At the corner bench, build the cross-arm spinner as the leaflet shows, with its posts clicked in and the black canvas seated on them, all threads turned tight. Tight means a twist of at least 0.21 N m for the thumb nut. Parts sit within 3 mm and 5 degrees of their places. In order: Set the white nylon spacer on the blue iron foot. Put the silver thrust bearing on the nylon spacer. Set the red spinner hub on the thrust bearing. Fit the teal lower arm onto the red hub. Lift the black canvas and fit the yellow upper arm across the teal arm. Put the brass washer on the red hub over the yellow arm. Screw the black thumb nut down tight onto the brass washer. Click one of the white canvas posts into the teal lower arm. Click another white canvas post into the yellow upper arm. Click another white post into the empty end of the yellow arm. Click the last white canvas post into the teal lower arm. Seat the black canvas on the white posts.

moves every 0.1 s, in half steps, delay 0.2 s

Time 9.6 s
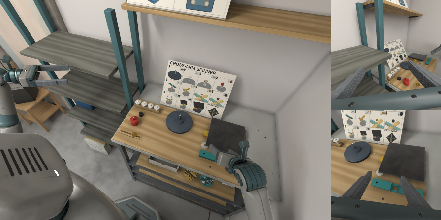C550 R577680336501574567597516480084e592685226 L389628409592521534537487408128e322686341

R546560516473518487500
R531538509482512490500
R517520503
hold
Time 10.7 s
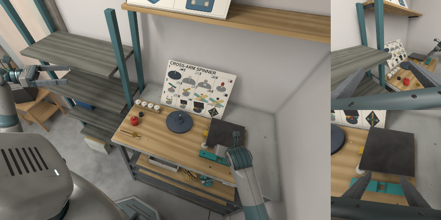C550 R587694340518585550594500466084e593684238 L389628409592521534537487408128e322686341

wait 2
R501500499
R504512499
R506526500
R507544499
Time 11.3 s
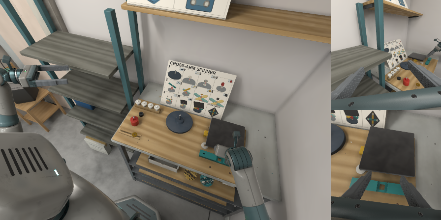C550 R587694340518585550594500466084e593684238 L389628409592521534537487408128e322686341

R507552502
R507546507500502500500
R508532517
R510516524
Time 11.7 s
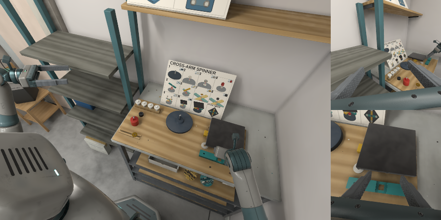C550 R588700340518585550594500466084e592686236 L389628409592521534537487408128e322686341

R512506530
R514500531
R512498533
R512498530
